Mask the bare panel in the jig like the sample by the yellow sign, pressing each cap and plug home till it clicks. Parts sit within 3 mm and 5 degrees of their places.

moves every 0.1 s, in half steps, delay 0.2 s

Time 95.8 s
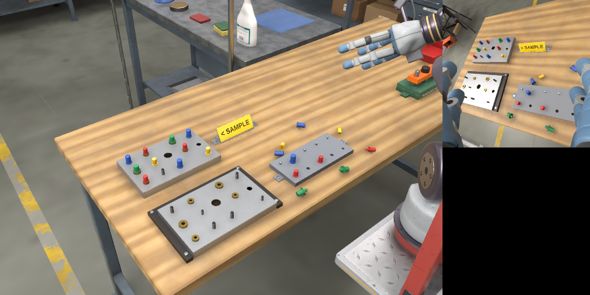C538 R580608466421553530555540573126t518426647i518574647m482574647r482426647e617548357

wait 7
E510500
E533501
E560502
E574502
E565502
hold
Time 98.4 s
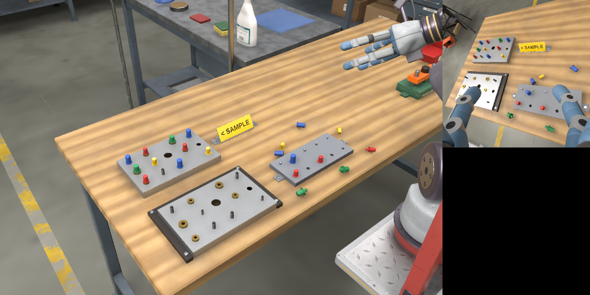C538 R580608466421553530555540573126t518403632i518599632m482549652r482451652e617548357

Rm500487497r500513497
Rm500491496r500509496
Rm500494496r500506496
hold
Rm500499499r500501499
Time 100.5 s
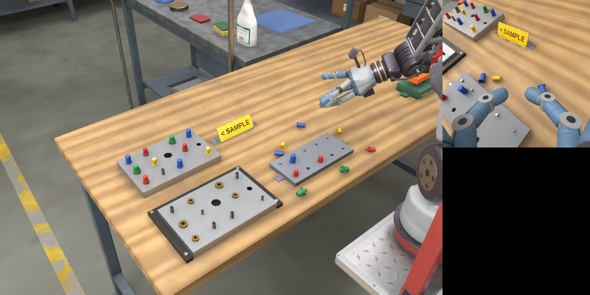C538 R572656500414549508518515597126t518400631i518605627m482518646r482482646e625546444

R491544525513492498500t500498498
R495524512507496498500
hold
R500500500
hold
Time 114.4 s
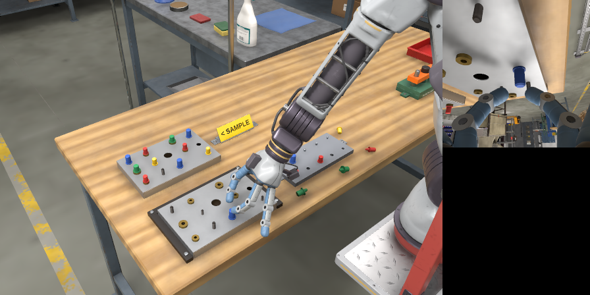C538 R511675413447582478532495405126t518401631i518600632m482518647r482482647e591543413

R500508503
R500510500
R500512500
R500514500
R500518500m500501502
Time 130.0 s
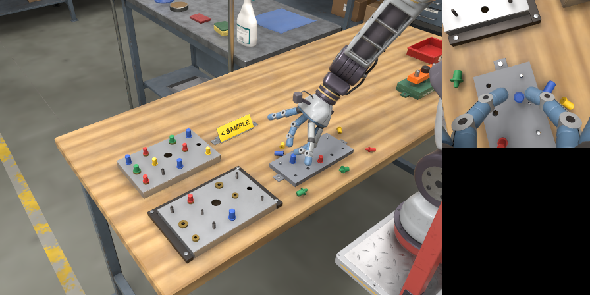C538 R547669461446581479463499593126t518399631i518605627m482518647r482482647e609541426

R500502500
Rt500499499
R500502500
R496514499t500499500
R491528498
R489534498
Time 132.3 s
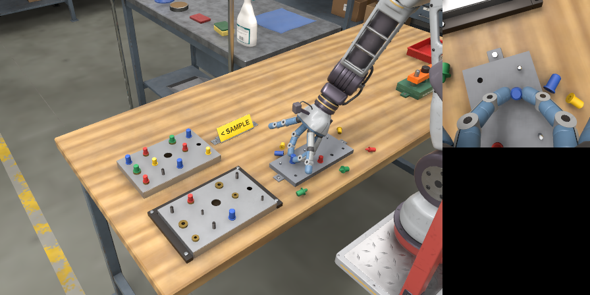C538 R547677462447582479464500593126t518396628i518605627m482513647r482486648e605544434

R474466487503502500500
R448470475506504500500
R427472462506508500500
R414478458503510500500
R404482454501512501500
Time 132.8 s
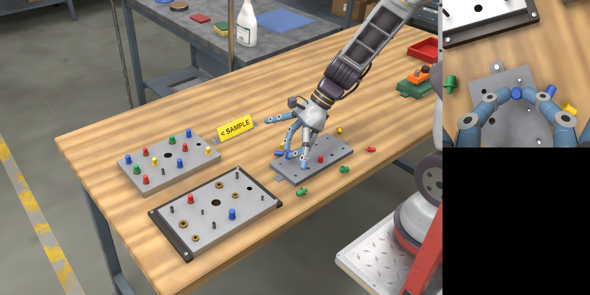C538 R541671459447583482465498594126t518396628i518605627m482513647r482486648e606542427

R401486454499514501500
R408490455496514502500
R419496462496514502500
R438502471496512502500
R455506481497508500500
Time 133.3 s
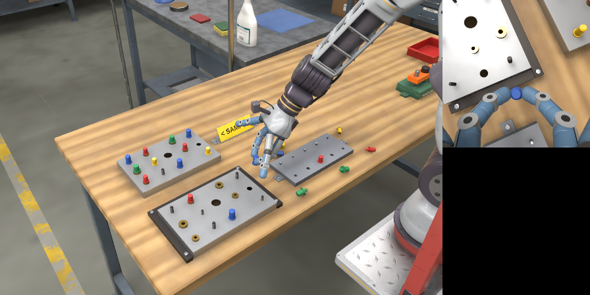C538 R517667448445583488476498597126t518396628i518605627m482513647r482486648e600542420

R477504490497504500500
hold
R500500500
hold
hold
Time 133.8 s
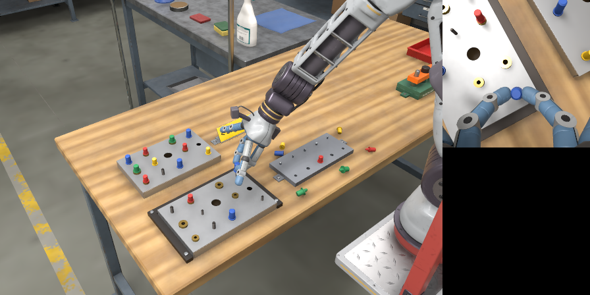C538 R507667443444583489482500598126t518396628i518605627m482513647r482486648e595543420

R500502503497500500500
R499504504494500500500
R499508504496500499500
R500510500
R500510500
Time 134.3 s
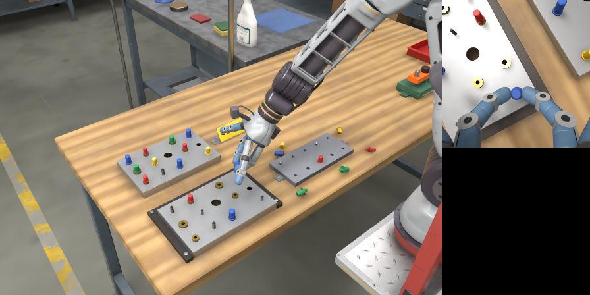C538 R507668444444582488482502598126t518396628i518605627m482513647r482486648e594543421

R500506500
R500504500
hold
hold
hold
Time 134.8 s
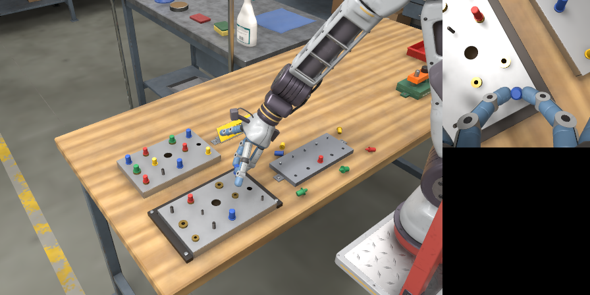C538 R507670444445582487482503598126t518396628i518605627m482513647r482486648e592544422

R500506500
R500512500
R500516500
R500514500
R500512500
R500508500
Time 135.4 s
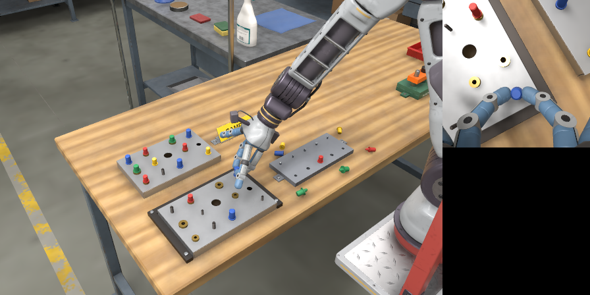C538 R507672444445582487482503598126t518396628i518605627m482513647r482486648e590545423

hold
hold
hold
Rm500505500r500495500
Rr500496500
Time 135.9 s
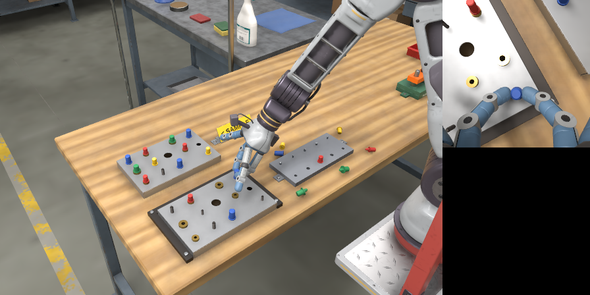C538 R507674444445582487482503598126t518396628i518605627m482513647r482486648e589545424

Rm500504499r500496499
Rm500502500
Rm500501500
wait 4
R500488497503500500500t500504503i500498502
R501476496507500501500
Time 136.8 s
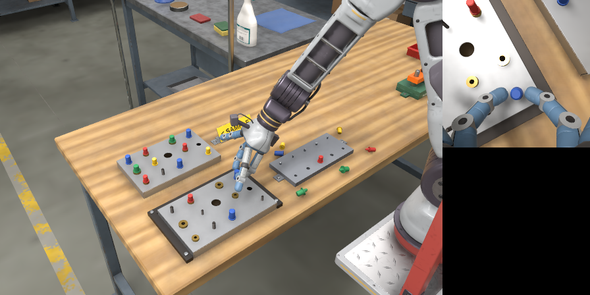C538 R507674444445582487482503598126t518396628i518605627m482518647r482482647e589545424

R504476487511500502500i500499501
R505486480511500502500t500501500
R504492477510500501500
R503500481507500501500t500501500
R502506491
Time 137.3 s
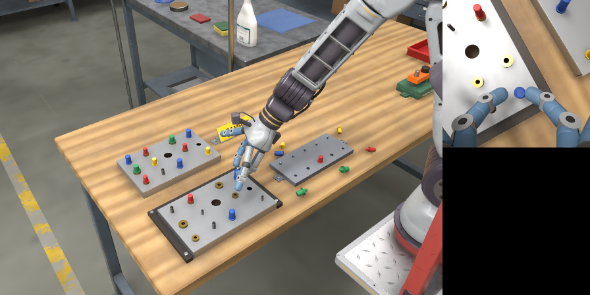C538 R507670441444582493482496598126t518400631i518604628m482518647r482482647e594543419

R503510497
R501510499
R500510500
R500514500m500500499
R501518499
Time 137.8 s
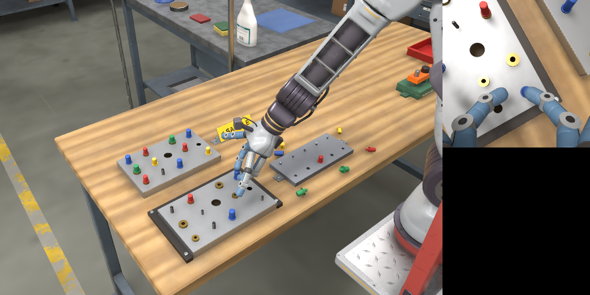C538 R508671439443582496482493598126t518401631i518604628m482518647r482482647e594543418

R500520497m500502501
R501522496m500503504
R503520497m500499504
Rm500496503
Rm500493503
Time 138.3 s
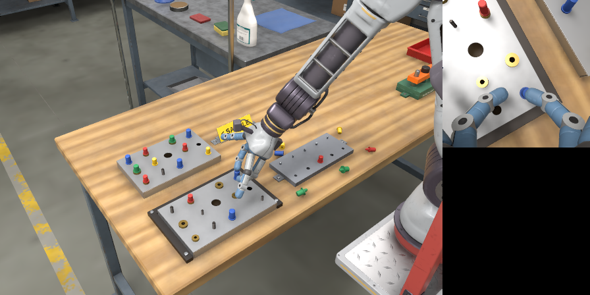C538 R508672439443582497482491598126t518401631i518604628m482518644r482482647e593543418

Rm500492503
R503518497t500501501i500501499m500494501
R500504497496500499500m500497502
R504488501499500501500t500501501m500499501
R530478511499498504500t500501502i500501499m500500501
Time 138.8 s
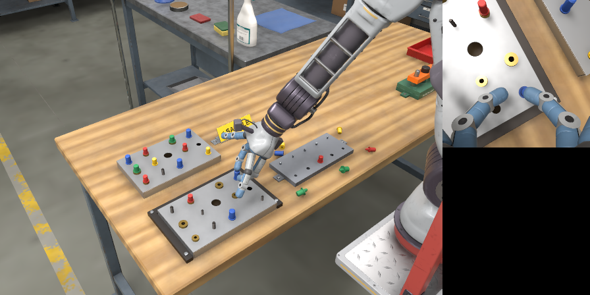C538 R508671439443582497482491598126t518402631i518604628m482516647r482482647e593543418

R564474525499494504500m500502500
R591482536499486501500t500499500m500502499
R607492542500482500500t500496497m500502499
R617502546500480497500t500495496
R620506546498482496500t500496496
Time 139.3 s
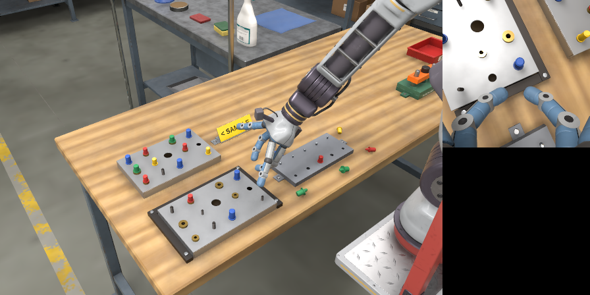C538 R522666445442581493475490596126t518402633i518604628m482517647r482482647e604540416

R620508549497484495500
R617510549496484496500t500499499
R610514545493486496500t500501501
R598516540491488495500t500501501
R577516531491490495500
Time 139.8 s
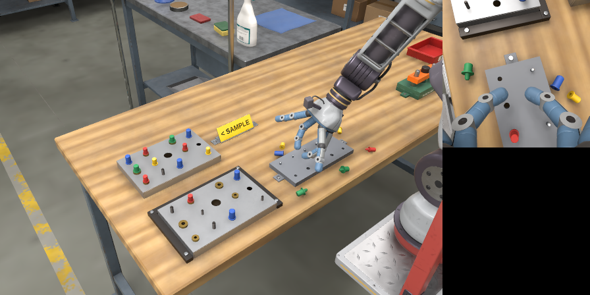C538 R554668457445582482461493592126t518397628i518604628m482518647r482482647e614539420

R552516523491490495500
R526512513t500499500
hold
hold
R499500501t500499499
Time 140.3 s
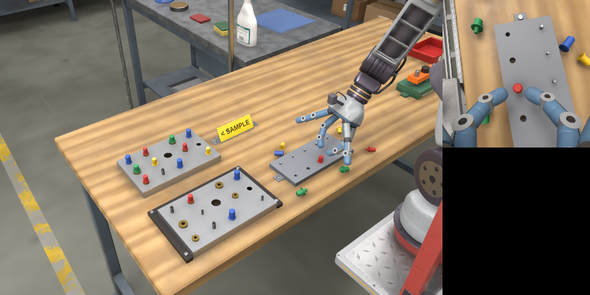C538 R569671462449582473454500589126t518397629i518604628m482518647r482482647e616541430

Rt500500499
hold
R499508499t500501501
R494522497t500502502
R491532498
R493530496t500500499
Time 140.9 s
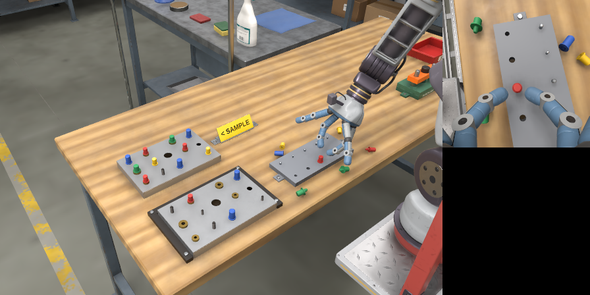C538 R568672463449582473454500589126t518397628i518604628m482518647r482482647e615541430

R494524497t500499499
R496516499
R499510499t500501501
Rt500501500
Rt500499500
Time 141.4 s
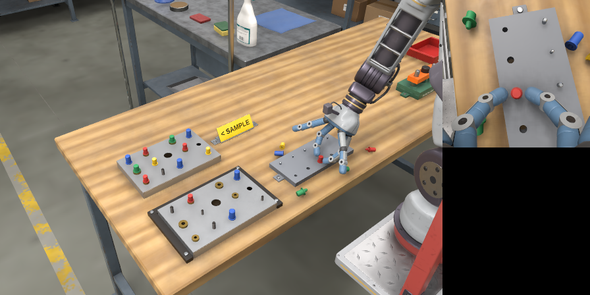C538 R567679462449582473454500589126t518398629i518604628m482518647r482482647e612544437

Rt500499500
Rt500501501
Rt500500499m500493500r500507500
Rt500499499
Rt500500499m500492499r500508499
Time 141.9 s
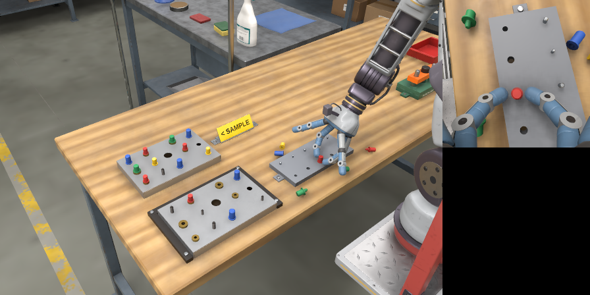C538 R567679462449582473454500589126t518398630i518604628m482518647r482482647e612544437

Rt500501501m500493499r500508499
Rm500491498r500509498
Rt500501501m500490497
Rt500499499m500488495
Rm500488495
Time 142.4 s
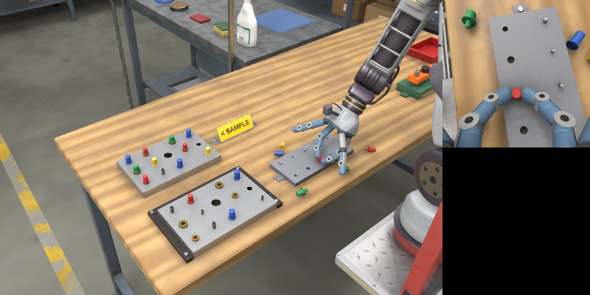C538 R567679462449582473454500589126t518399630i518604628m482512648r482488648e612544437

Rm500488495
Rm500488495
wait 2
R500488500
R497472497
R482454484509498502500
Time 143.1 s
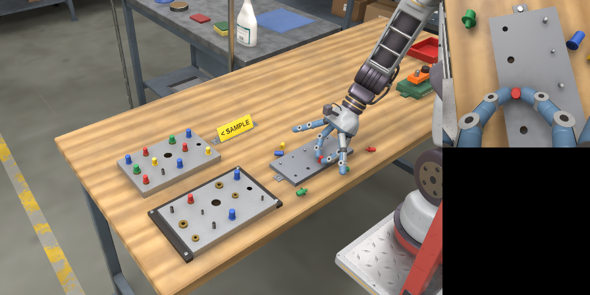C538 R567679462449582473454500589126t518398629i518604628m482511647r482487648e612544437

R464446468516494503500
R443450446514490505500
R424462435510486504500
R411472426506486503500
R408478423503486503500
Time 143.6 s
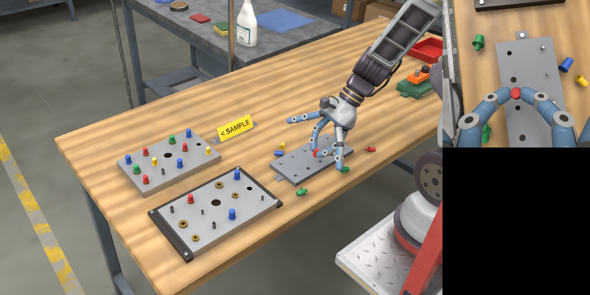C538 R560668456448583478451492587126t518397629i518604628m482511647r482487648e615539420

R405484423500486503500
R405488423500488503500
R404494422499490501500
R404496422496492502500
R402498423496494502500
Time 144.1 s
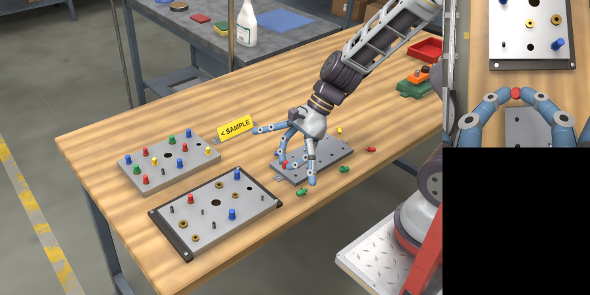C538 R536663435450583475440489579126t518397629i518604628m482511647r482487648e613538412

R404500425496496502500
R404504425494498500500
R404508425493500502500
R402512423493504502500
R404516425494506500500
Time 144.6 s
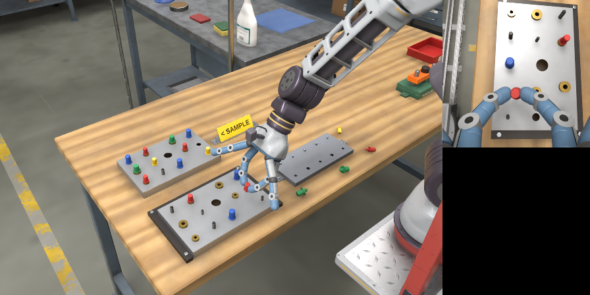C538 R511662415452582470437491577126t518397629i518604628m482511647r482487648e600540412

R411520431493506499500
R422524441493506499500
R441528458494506497500
R462528474497504497500
R482518490499502499500
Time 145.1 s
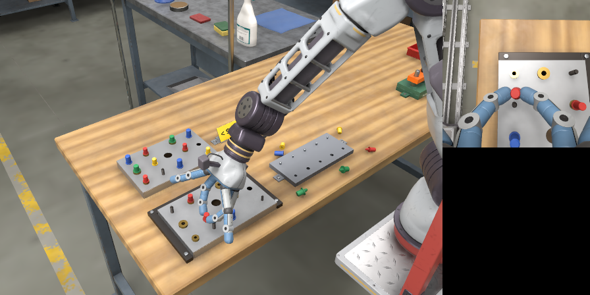C538 R488666396451581468440496580126t518397629i518604628m482511647r482487648e582546409

R494508497
hold
R500500500
hold
R501502496505500497500
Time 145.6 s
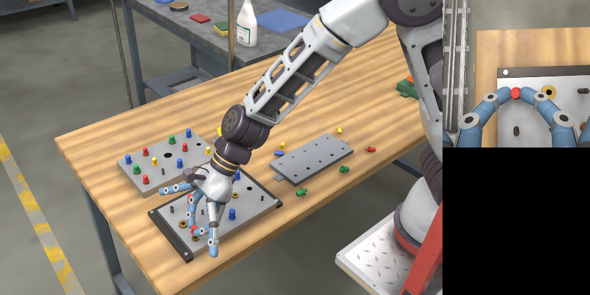C538 R483671392452581467441498581126t518397629i518604628m482511647r482487648e576549408

R501506496511500494500
R500508494
R500510500
R500510500
R500508500
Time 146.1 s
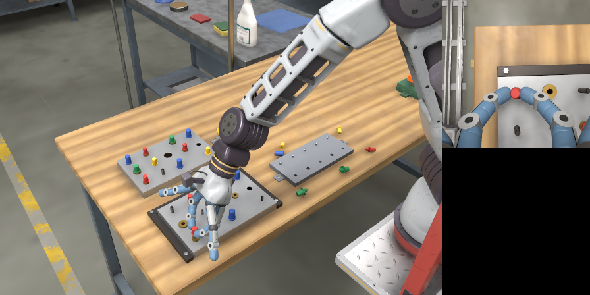C538 R483672392454584471441495581126t518397629i518604628m482511647r482487648e575549406

hold
hold
R500504500t500502501i500499500m500494498
R500506500m500491497
R500510500497500497500t500502501m500488495
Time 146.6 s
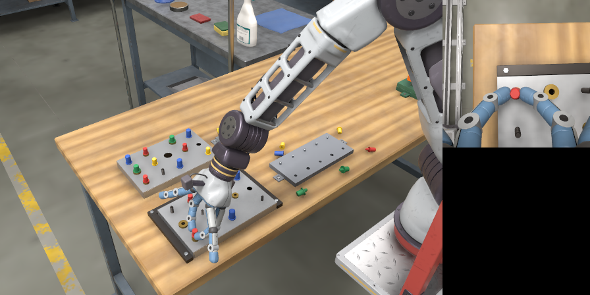C538 R483673392454584471441495581126t518397629i518604628m482510647r482486648e574550406

R500514500t500502501i500503497m500484493
R499516501496500496500m500481492
R500514500m500480491
R501514499497500497500
R503514497497500497500
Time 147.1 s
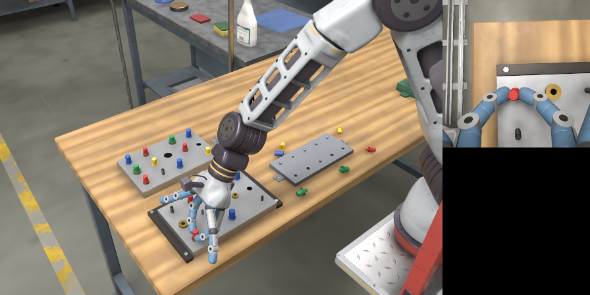C538 R483675392455584470441498581126t518401631i518600631m482509646r482486649e573551407

R501516499
R501516496
R501518496i500503497m500500501
Rm500500501
Rm500500502
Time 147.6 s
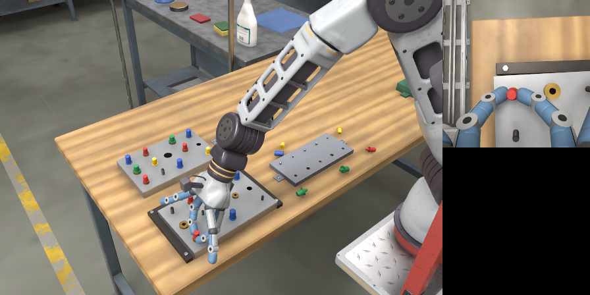C538 R483676392456584469441500581126t518401631i518601631m482506645r482484649e571551407

Rm500499503
Rm500497503
Rm500496502
Rm500494501
R500500500500500500500m500491498
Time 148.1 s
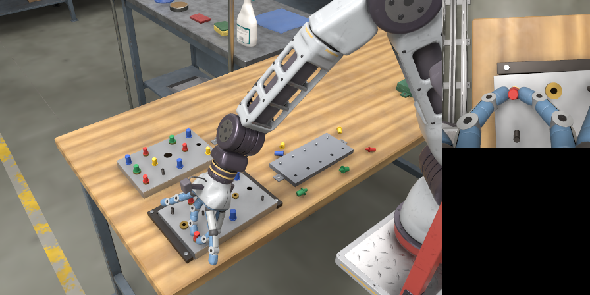C538 R483677392457584469441500581126t518401631i518601631m482509648r482485648e571551407

Rm500488495
Rm500488493
Rm500490494
Rm500491494
Rm500490493
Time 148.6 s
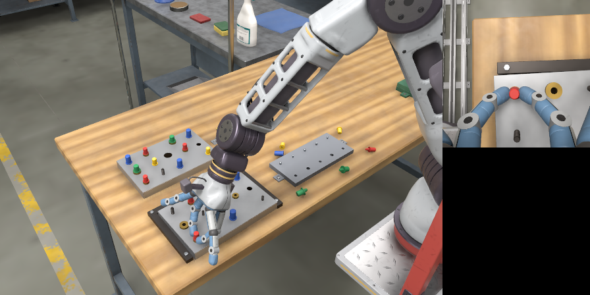C538 R483677392457585469441500581126t518401631i518601631m482509648r482486649e571551407

R497504500
R497506500
R496504502499500501500
R496500502m500494499
Rm500491499
Rm500488498
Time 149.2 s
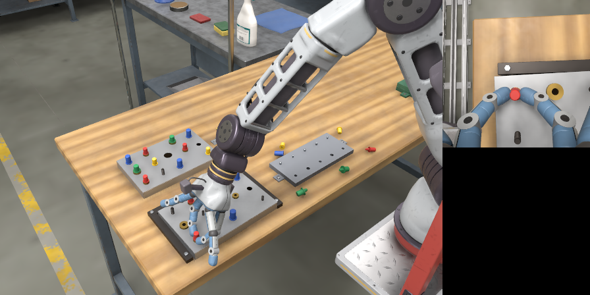C538 R483677391457584468441500581126t518401631i518601631m482510646r482486648e571552407

Rm500484495
Rm500481493
Rm500485494r500506498
Rm500500497r500497500
Rm500508498
Rm500511498
R500500500m500514500
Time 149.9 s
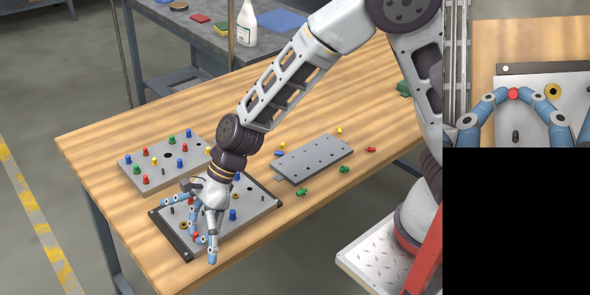C538 R483677392456584468441500581126t518401631i518601631m482508647r482483649e571552408

Rm500506502r500501500
Rm500499502r500502500
Rm500495502r500503500
Rr500504500
Rr500504500
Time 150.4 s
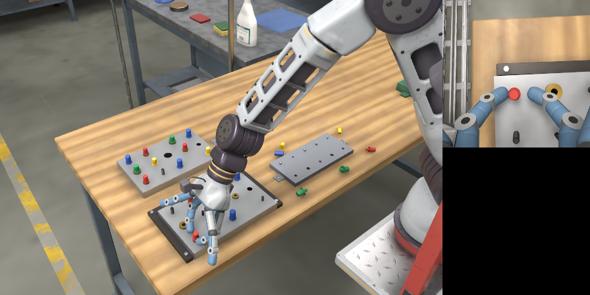C538 R483677392456584468441500581126t518401631i518601631m482520647r482483648e571552407

Rr500504500
hold
Rr500502499
Rt500501501r500501499
R500492500t500502502r500498499
R500476500t500502502r500497499
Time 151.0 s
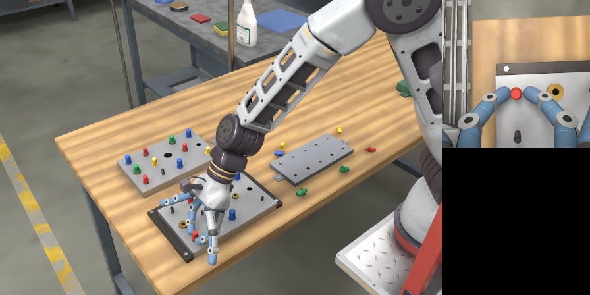C538 R483677392456584468441500581126t518401631i518600631m482516648r482485649e571552407

R509460514499496501500t500502502r500497499
R523452534499492504500m500501499
R540456563499488504500t500500501
R553466585497482503500t500499500m500502499
R562480599494480500500t500498498r500500499
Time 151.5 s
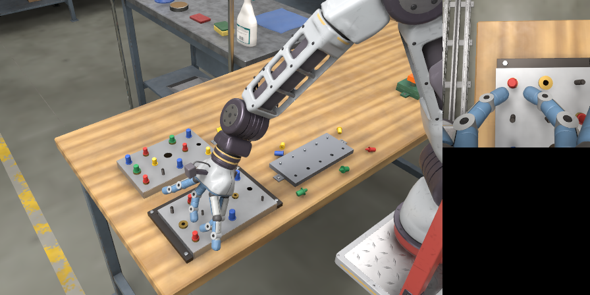C538 R486668396456583466438499579126t518404634i518600631m482516648r482482647e577549409

R567488605493480499500t500496497
R567494608491480498500t500497498
R568500610490480499500
R568504610489480501500t500497497
R568506610487480502500t500496496
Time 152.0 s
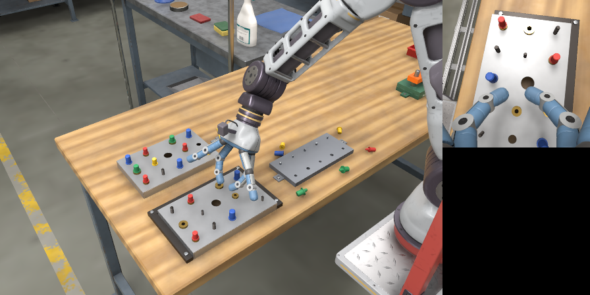C538 R503664423462580454426503567126t518400631i518601631m482518647r482483646e586546421

R568510610486480504500t500497497
R570510611485480505500t500500501
R570514611485480508500
R570516611484480509500t500499500
R568520610482478511500
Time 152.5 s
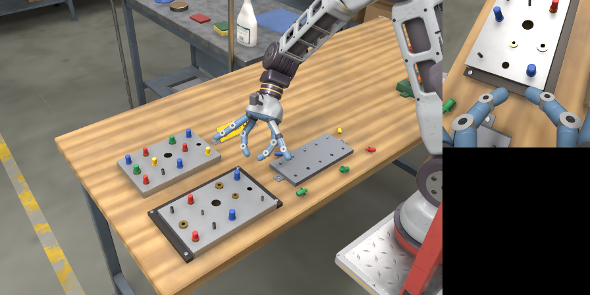C538 R521665451469572438415508552126t518396628i518601631m482518647r482482646e586551440

R570522608482478514500t500499499
R566526603484478515500
R562530593484478515500
R548534570486482512500
R532534545488486508500
